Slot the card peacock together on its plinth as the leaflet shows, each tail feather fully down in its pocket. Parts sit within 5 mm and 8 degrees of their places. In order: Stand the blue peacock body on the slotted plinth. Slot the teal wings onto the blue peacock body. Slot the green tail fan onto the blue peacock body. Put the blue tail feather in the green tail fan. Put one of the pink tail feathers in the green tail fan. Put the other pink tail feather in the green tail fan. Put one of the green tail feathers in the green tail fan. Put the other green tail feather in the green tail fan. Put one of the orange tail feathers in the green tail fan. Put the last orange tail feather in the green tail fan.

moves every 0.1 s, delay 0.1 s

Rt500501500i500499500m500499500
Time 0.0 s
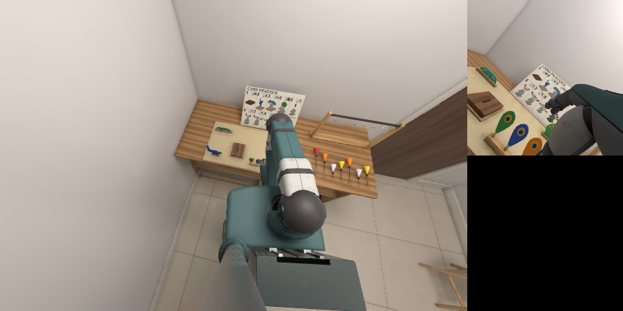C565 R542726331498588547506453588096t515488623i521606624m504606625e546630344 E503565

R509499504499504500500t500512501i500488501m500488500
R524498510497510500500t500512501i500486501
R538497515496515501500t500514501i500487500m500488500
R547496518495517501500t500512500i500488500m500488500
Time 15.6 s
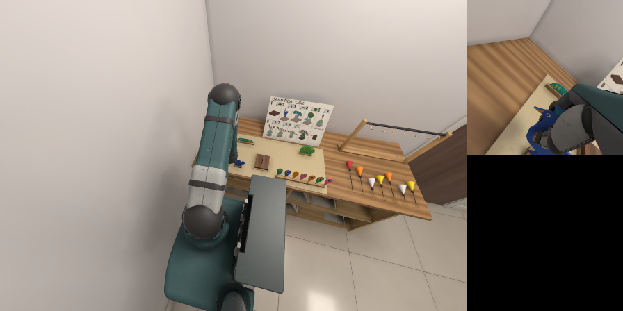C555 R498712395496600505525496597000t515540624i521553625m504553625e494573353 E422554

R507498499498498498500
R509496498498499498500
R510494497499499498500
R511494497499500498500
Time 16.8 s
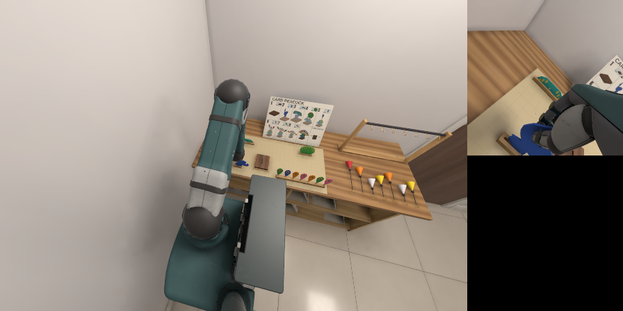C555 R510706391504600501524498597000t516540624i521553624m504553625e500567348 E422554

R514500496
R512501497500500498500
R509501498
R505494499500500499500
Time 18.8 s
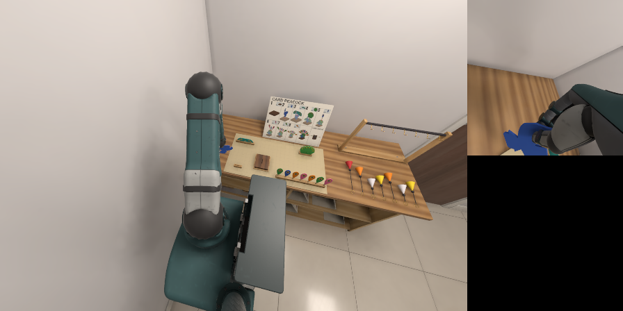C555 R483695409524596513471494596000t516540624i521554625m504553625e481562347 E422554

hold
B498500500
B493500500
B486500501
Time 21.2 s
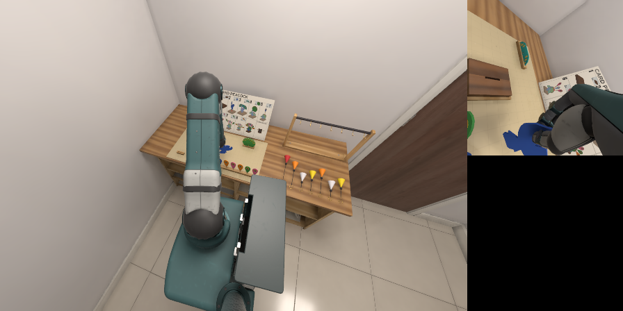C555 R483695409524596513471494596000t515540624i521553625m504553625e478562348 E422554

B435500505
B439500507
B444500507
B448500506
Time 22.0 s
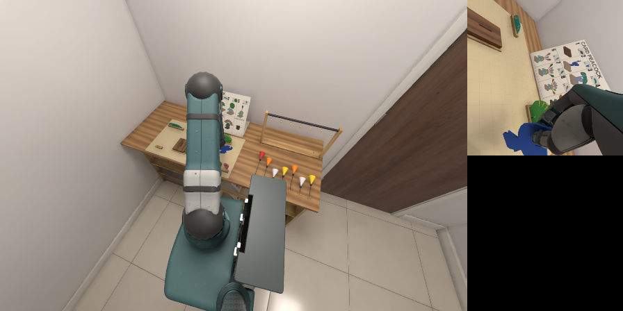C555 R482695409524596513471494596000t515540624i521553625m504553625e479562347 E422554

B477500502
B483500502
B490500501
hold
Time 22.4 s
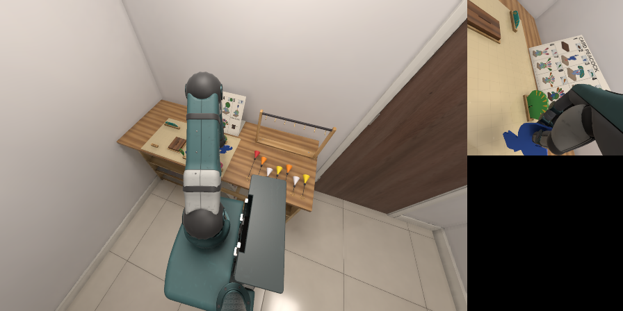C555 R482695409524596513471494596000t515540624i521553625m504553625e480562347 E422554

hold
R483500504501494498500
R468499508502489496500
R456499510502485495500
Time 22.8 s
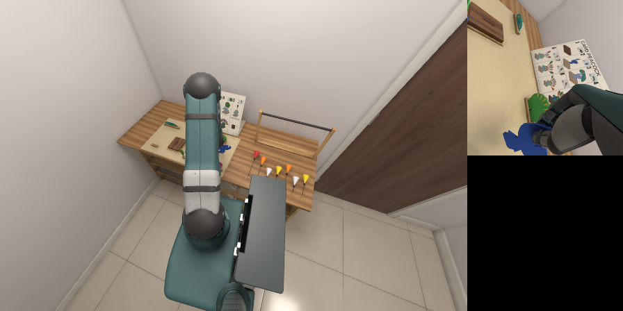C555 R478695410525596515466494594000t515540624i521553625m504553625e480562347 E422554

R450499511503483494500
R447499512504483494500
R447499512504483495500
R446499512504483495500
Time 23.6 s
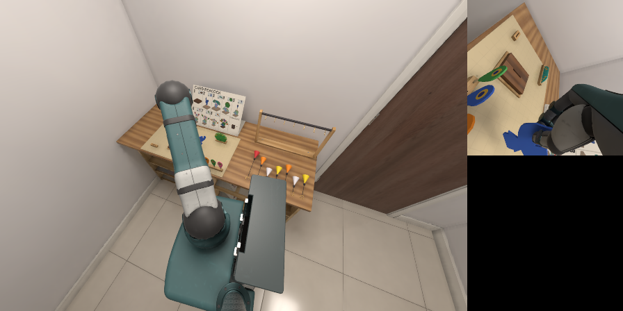C555 R436695422528588538426495567000t515540624i521553625m504553625e459568348 E422554

R445505512505485495500
R446506512505486495500
R447507511506486495500
R447506511506487496500
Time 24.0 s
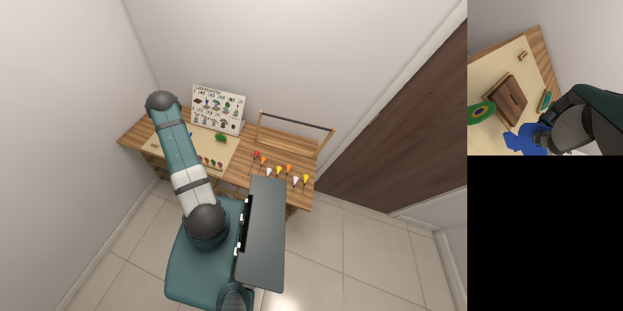C555 R414697429526583549413498549000t515540624i521553625m504553625e449576349 E422554

R448508510506488496500
R460514507504491497500
R474520504503494498500
R488515502
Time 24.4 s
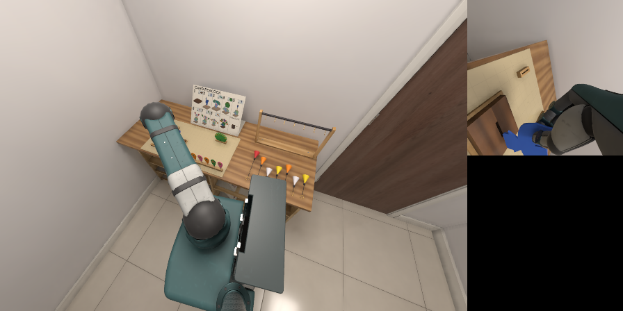C555 R396702433522578559406500535000t515540624i521553625m504553625e440586349 E422554

R495506500501499500500
R499500499
hold
hold
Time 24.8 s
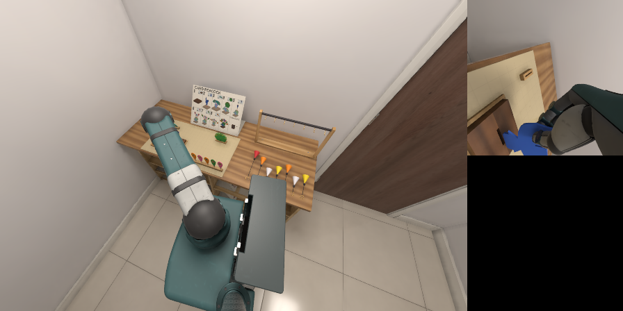C555 R394704434521577560406500533000t515540624i521553625m504553625e438591350 E422554

hold
R499501497501499501500
R498503494502499501500
R499505495
R500506499
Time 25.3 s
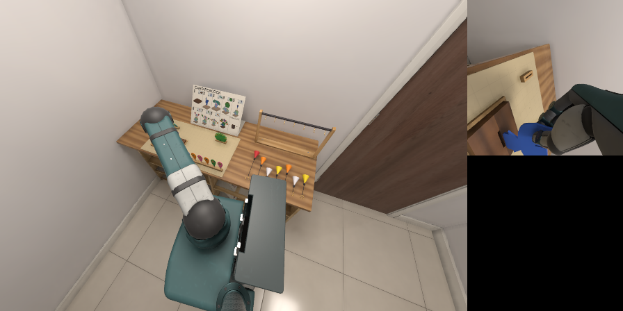C555 R393705432520576561405499532000t515540624i521553625m504553625e438591350 E422554

R500507500
R500507500
hold
hold
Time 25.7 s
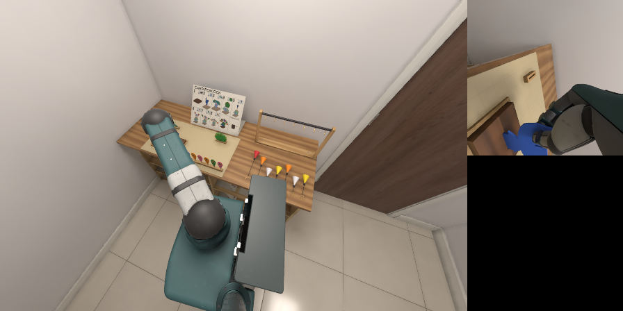C555 R393708432520576561405499532000t515540624i521553625m504553625e437593350 E422554

hold
Rt497508497i499497499m500495497
hold
R500501499m501495498
R500503499501500500500m501495498
R501507499502500501500
R502509499503500501500
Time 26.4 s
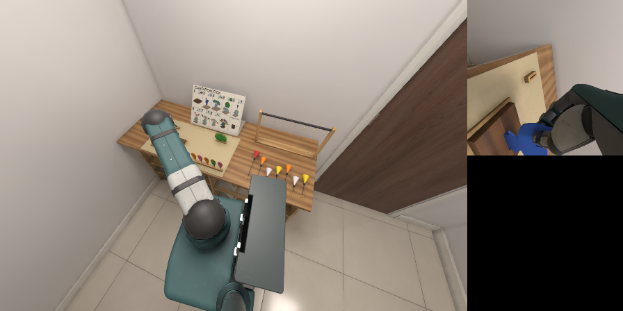C555 R393708432520576562405498532000t515540624i521554625m504553625e437594350 E422554

R502507499502500501500
hold
hold
hold
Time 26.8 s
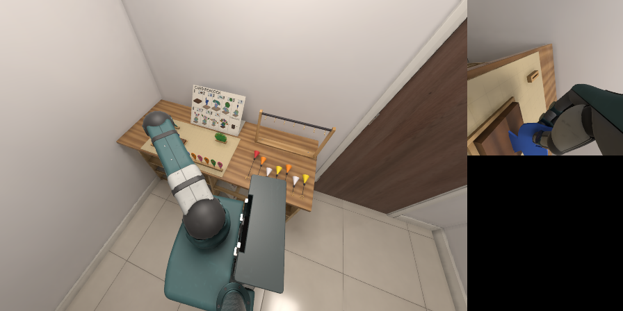C555 R394711432519575564405496532000t515540624i521554625m504553625e437596351 E422554

Rt499504499i500498500m500498499
Rt500499500i500499500m500499500
Rt500498500i500502500m500502500
Rt500496500i500505500m500505500
Rt500490500i500512500m500513500
Rt500488500i500512500m500514500
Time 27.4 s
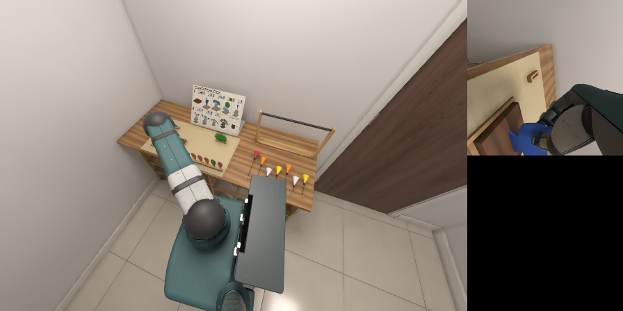C555 R394711432519575564405496532005t515536624i521557625m504556625e437596351 E422554

Rm500510500
Rm500504500
hold
hold
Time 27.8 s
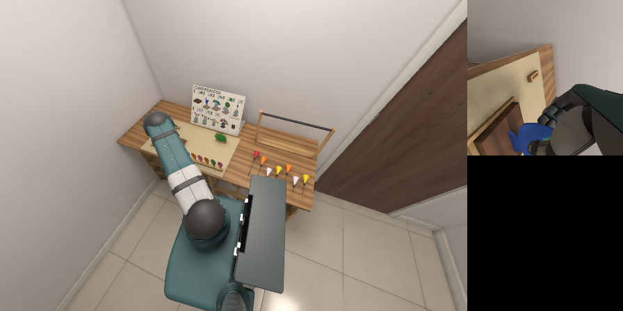C555 R394711432519575564405496532027t515526624i521568625m504568625e437596351 E422554

R499492497
R498478492500499500500
R499468499499501502500
R503466518497506505500
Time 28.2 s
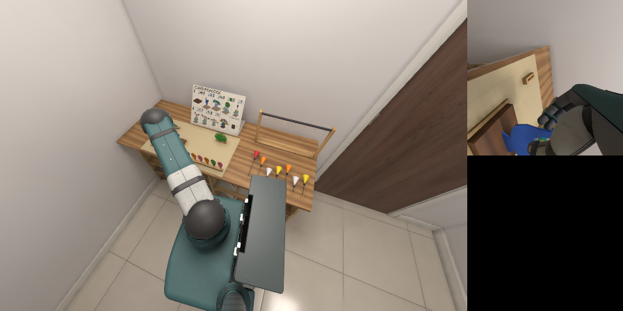C555 R393705430518575564405496531028t515525624i521568625m504568625e437592349 E422554

R503469533494510507500
R498473538492512509500
R486481529493510510500
R473491513494506508500
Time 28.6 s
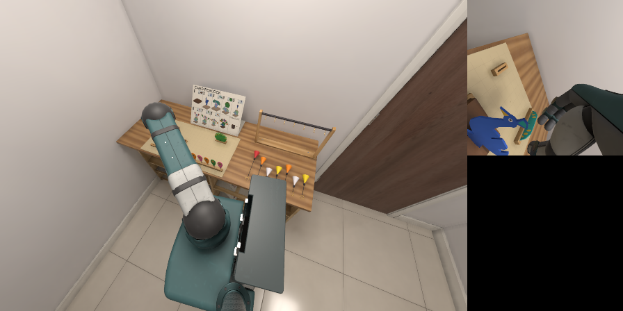C555 R393693443517582554412489545028t515525624i521568625m504568625e440587350 E422554

R472498501496502506500
R484500498
hold
R500499500
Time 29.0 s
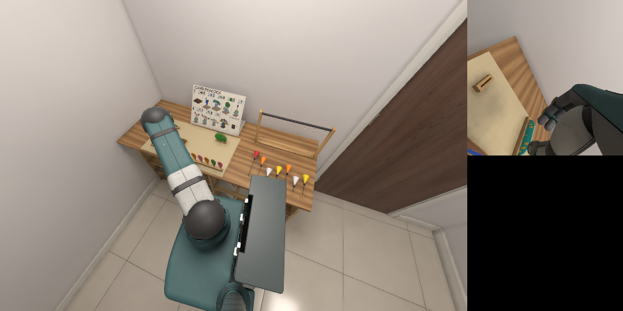C555 R384692444513586550414485549028t515525624i521568625m504568625e438591350 E422554

hold
R500500500 B503500498
B512500492
B526500482
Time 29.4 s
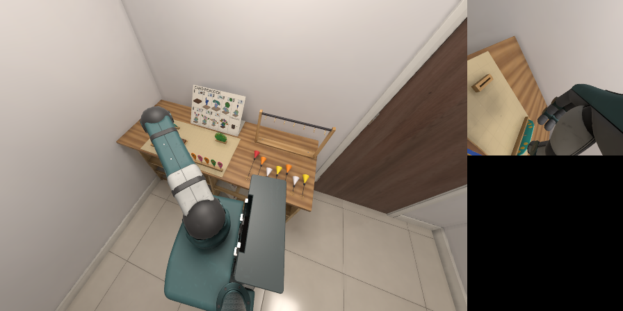C555 R384692444513586550414485549028t515525624i521568625m504568625e438591350 E422554

B540499472
R499502502 B551498464
B558498459
B562498458
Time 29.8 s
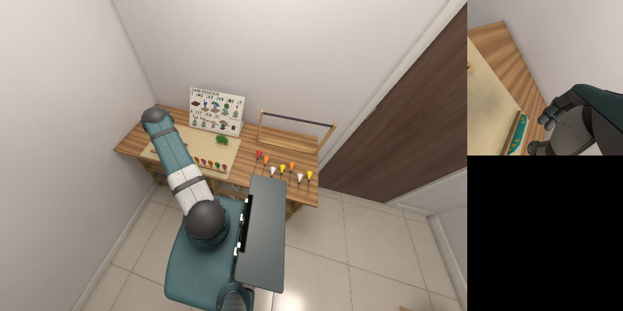C555 R385692444513585550414485549028t515525624i521568625m504568625e440591348 E422554

B562497457
B558498459
B552498465
B541499472
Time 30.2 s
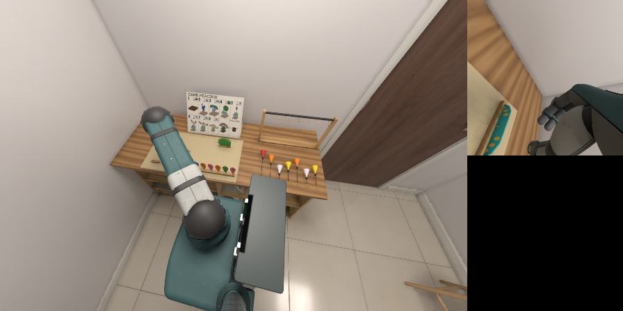C555 R385692444513585550414485549028t515525624i521568625m504568625e440591348 E422554

B528499480
R501498499 B514500491
R501498499
hold
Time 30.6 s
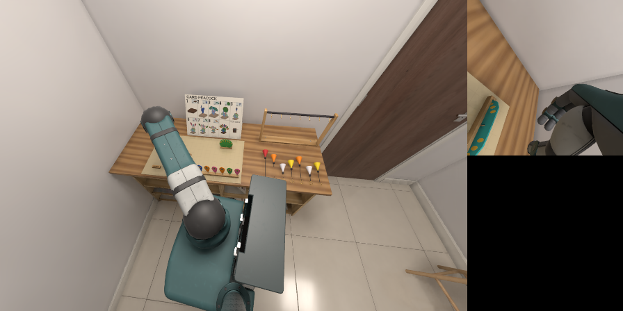C555 R385692444513586550414485549028t515525624i521568625m504568625e439591350 E422554

hold
hold
hold
hold
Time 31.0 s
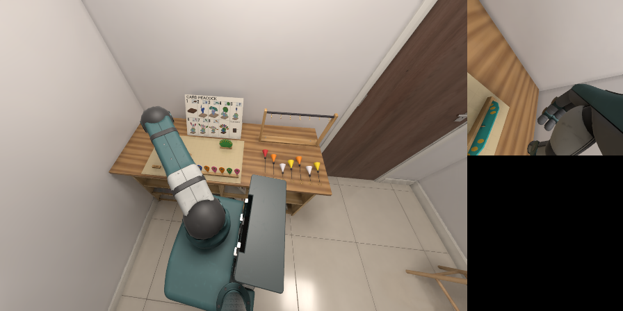C555 R385692444513586550414485549028t515525624i521568625m504568625e438591350 E422554

R501502500497504504500
R502506501493509508500
R502508502492511511500
R502508502492512511500
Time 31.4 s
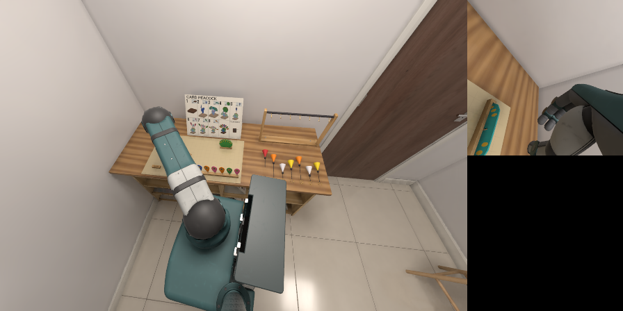C555 R385694444510589544420482557028t515525624i521568625m504568625e438592350 E422554

R503508501491512511500
R503507501491512511500
R503508502492512512500
R503508502492513512500
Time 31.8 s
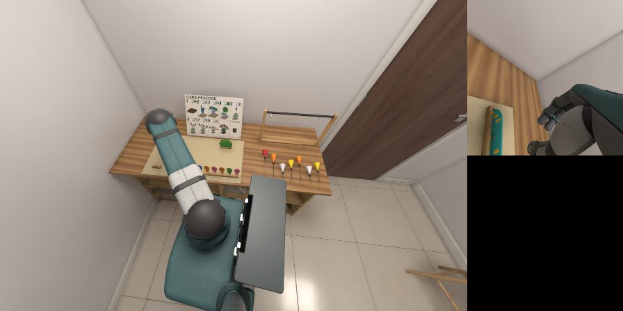C555 R386697444501595531435477572028t515525624i521568625m504568625e439595351 E422554

R503509502491513511500
R503508501492512511500
R503508501492512511500
R504509501492513511500
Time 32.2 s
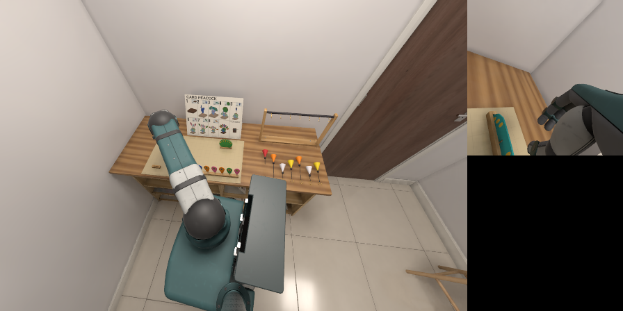C555 R386701445490597520453477585028t515525624i521568625m504568625e440598353 E422554

R504509501492513511500
R503508501492513511500
R503509501492513511500
R504509501493513511500
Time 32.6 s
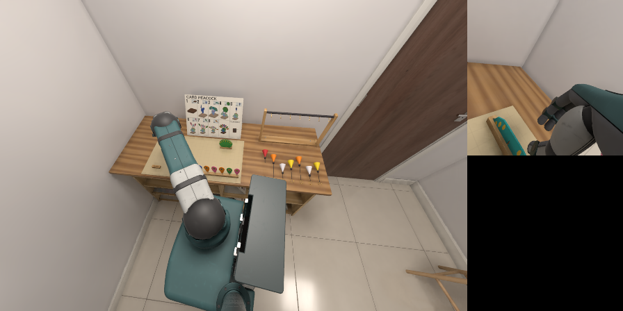C555 R387704445476596512474482595028t515525624i521568625m504568625e441600354 E422554

R504509501493513511500
R504509501492513511500
R503509501492513511500
R503509501493513511500
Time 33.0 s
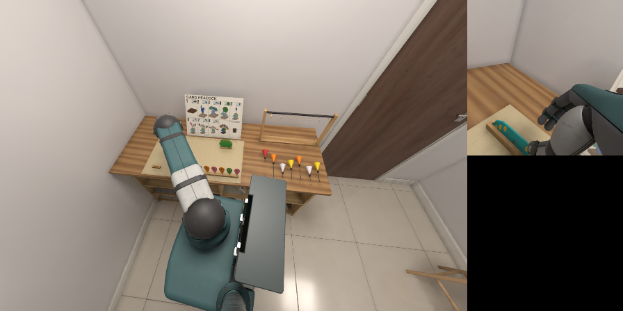C555 R388708445462592507495491599028t515525624i521568625m504568625e442604355 E422554

R504509501493512510500
R503508500494511509500
R502505500496507506500
hold
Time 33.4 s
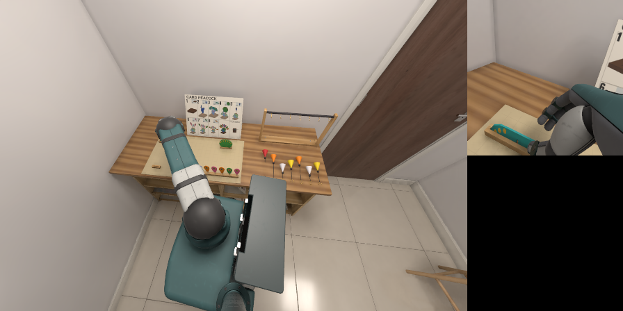C555 R389712445451587506513500599028t515525624i521568625m504568625e442607355 E422554

hold
hold
R498510501500499499500t500505500i501496500m500495500
R496520503501498499500
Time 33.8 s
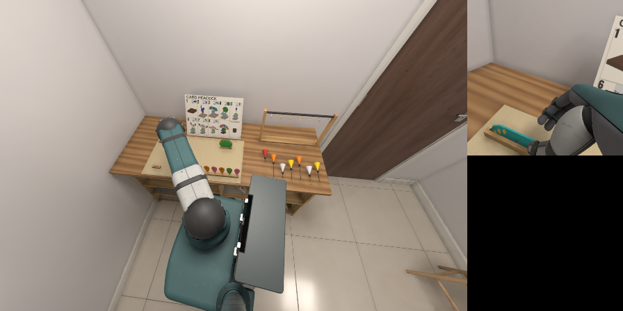C555 R389712445450586506514501599027t515525624i521568625m504568625e442607355 E422554

R495526503i500496500m500495500
R495524503501499499500t500504500i500496500m500495500
R498515501i500496500m500495500
Rt500503500i500496500m500495500
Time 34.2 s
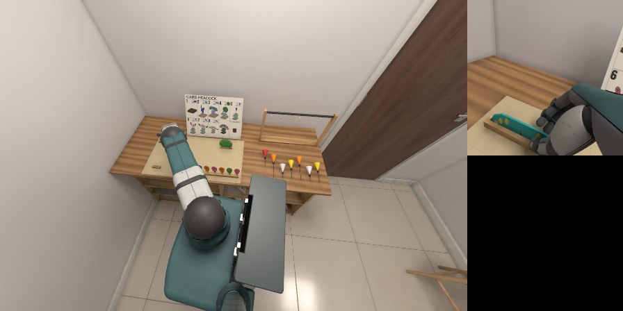C555 R387722446451587505511500599015t515531624i521562625m504561625e442619355 E422554

Rt500504500i500495500m500495500
Rt500504500i500495500m500495500
R500500500500500500500t500504500i500495500m500495500
Rt500504500i500495500m500495500
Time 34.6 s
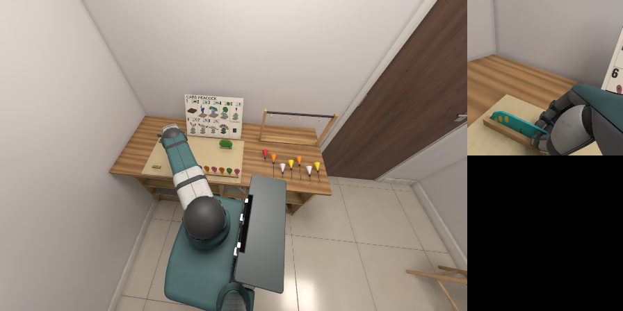C555 R387722446451587506511500599005t515535624i521557625m504555625e442620355 E422554

Rt500504500i500495500m500496500
Rt500501500m500499500
Rt500504498i499497498m500498498
Rt501510496i499495497m500497497
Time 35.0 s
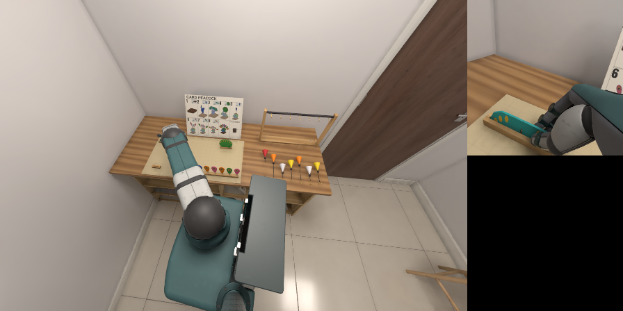C555 R387722446451587506511500599001t515537625i521552626m504552626e442620355 E422554

Rt501513495i499494497m500496498
hold
hold
R500498500i500493497
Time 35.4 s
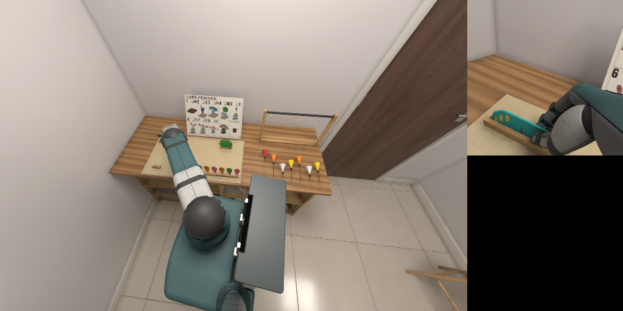C555 R387723446451587506511500599000t515539623i521552625m504552625e442620355 E422554

R500488500
R502477498
R510471487500500499500
R518470475
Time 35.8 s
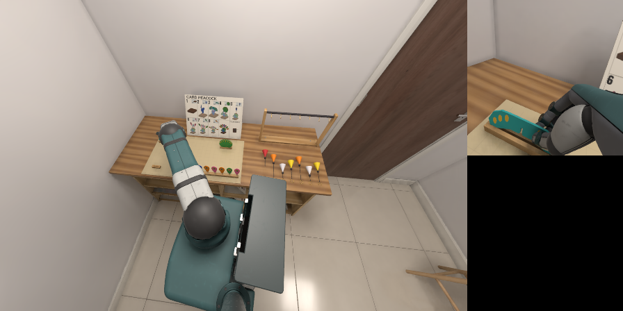C555 R388716445451587506511500599000t515539623i521552625m504552625e442615355 E422554

R524471467500499498500
R527472463500499497500
R528472462m501495498
R528472462500499498500
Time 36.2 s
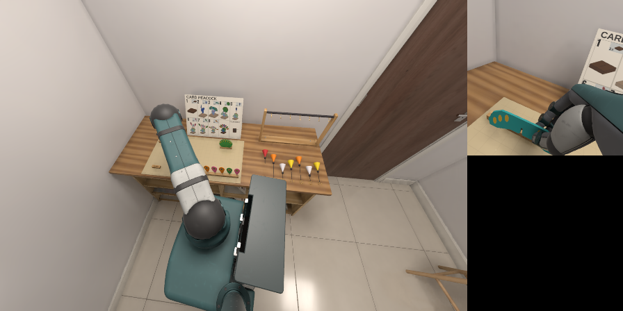C555 R398704432454588506511498599000t515539623i521552625m504552625e444591353 E422554

R529474461500499497500
R529477460
R529487459499500498500
R529499460499500497500
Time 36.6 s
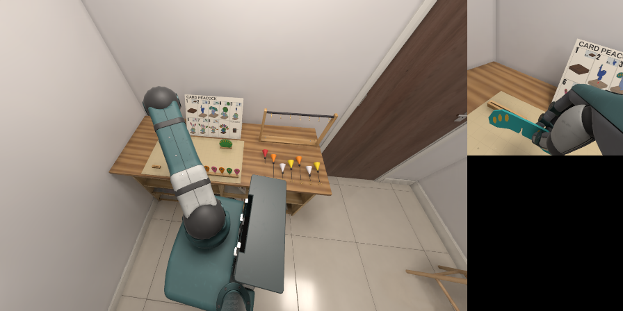C555 R411693415456590507510497599000t515539624i521552625m505552626e449572347 E422554

R522514470
R514524482
R506519492
hold
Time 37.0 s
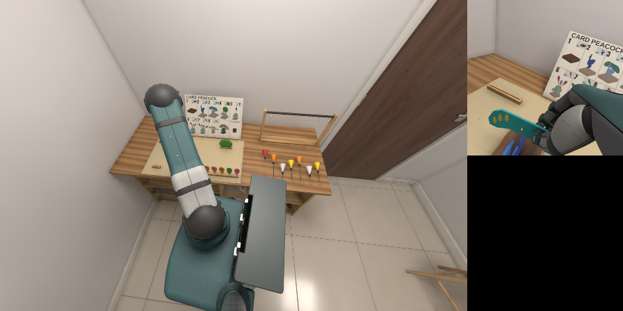C555 R419700404458591506510498599000t515539624i521552625m505552626e452569346 E422554

hold
R500500499
B501500500
B508500497
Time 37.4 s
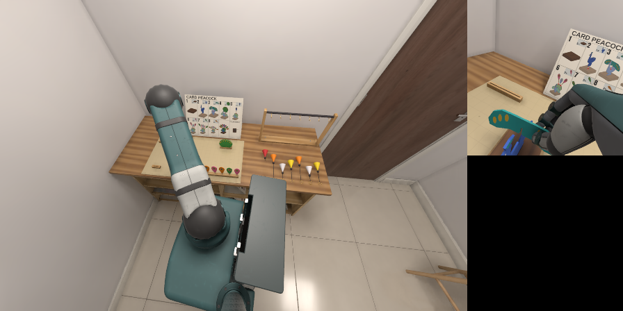C555 R419700404458591506510498599000t515539624i521552625m505552626e451571347 E422554

B518500494
B521500492
B514500494
hold
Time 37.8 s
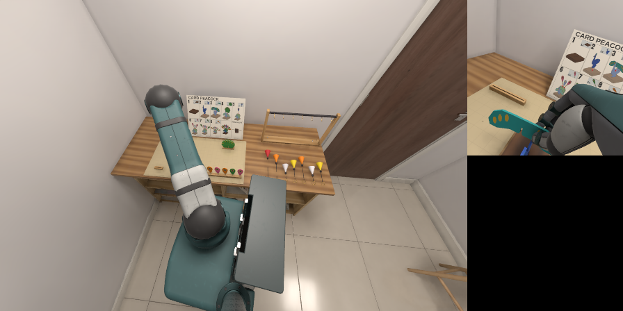C555 R420701403459591506510498599000t515539624i521552625m505552626e453571346 E422554

Ri499494498m500495497
hold
hold
hold
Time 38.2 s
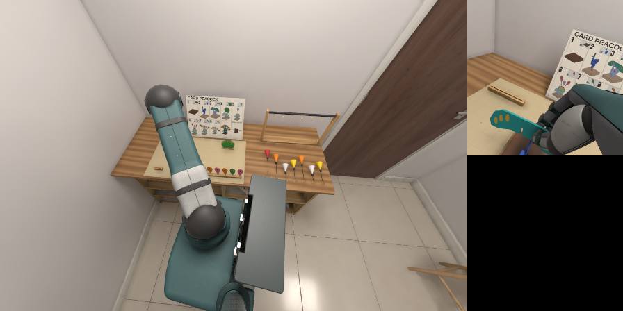C555 R419700404458591506510498599000t515539623i521553625m505551625e452571347 E422554

hold
R511501494503499499500
R518502489505498497500
R514502491
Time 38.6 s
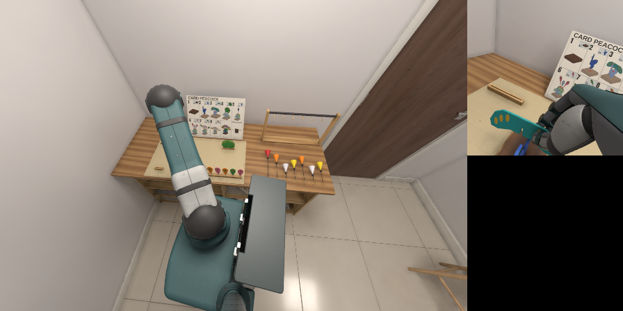C555 R422701402460591508509495599000t515539623i521553625m505551625e452571347 E422554

hold
hold
R500500500
hold
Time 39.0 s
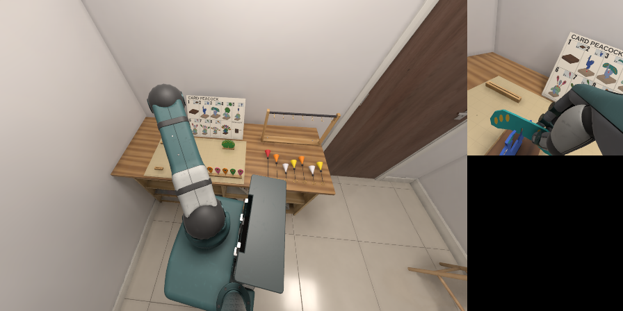C555 R424701401461591510508493599000t515539623i521553625m505551625e453570347 E422554

hold
R501500501
R501500501501500500500
hold
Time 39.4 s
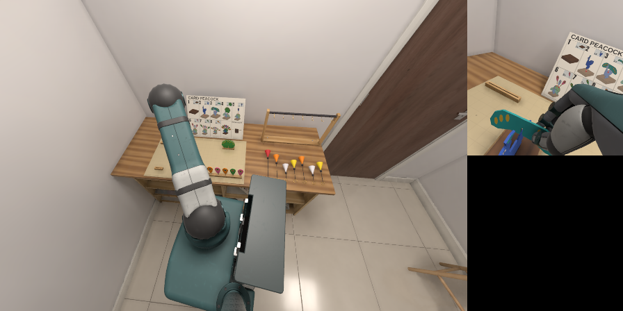C555 R424701401461591510509493599000t515539623i521553625m505551625e453570348 E422554

R500500500500500500500
R500500500
hold
R500500498501500500500
R498500496504498501500
R497502495505498501500
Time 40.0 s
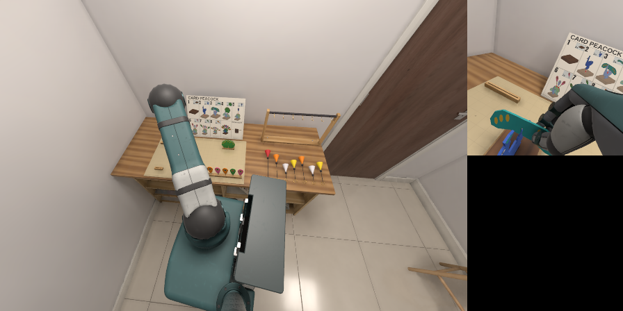C555 R424701401461591511509492599000t515539623i521553625m505551625e453571348 E422554

R498504498
R499509500
R500514500
R501517500
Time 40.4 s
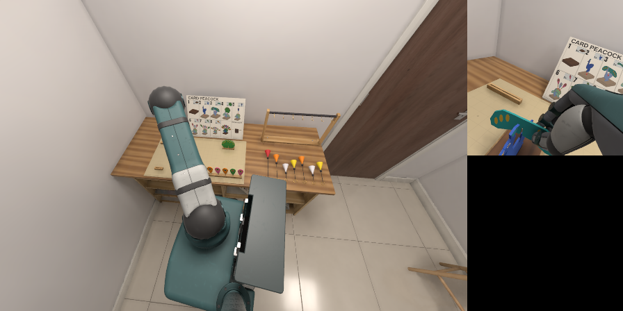C555 R424703400460590514507488599000t515539623i521553625m505551625e452573349 E422554

R501517499
R501513500
hold
hold
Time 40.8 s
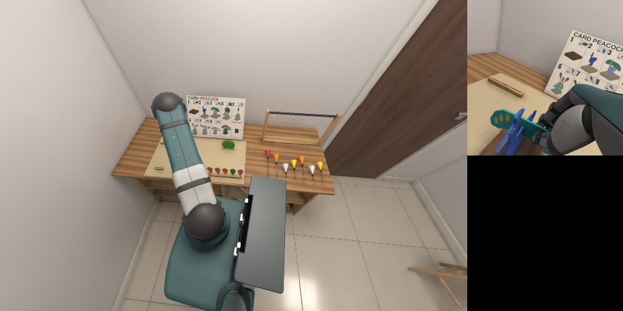C555 R424709399460590514507488599000t515539623i521553625m505551625e451580352 E422554

hold
R501503499
R501507500500500499500
R501508500
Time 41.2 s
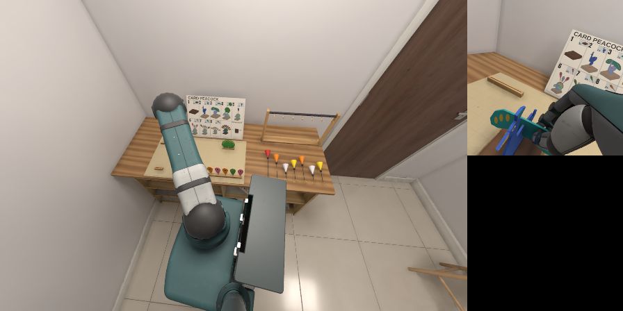C555 R424710400460590514507488599000t516539623i521553625m505551625e451580352 E422554

R500507500
R501504500
hold
hold
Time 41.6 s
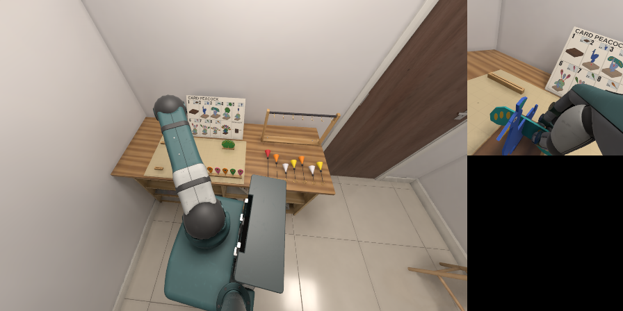C555 R424713400460591514507488599000t516539623i521553625m505552625e451583353 E422554

hold
Rt500505499i500497499m500498499
Rt500499500i500499500m500499500
Rt500498500i500502500m500502500
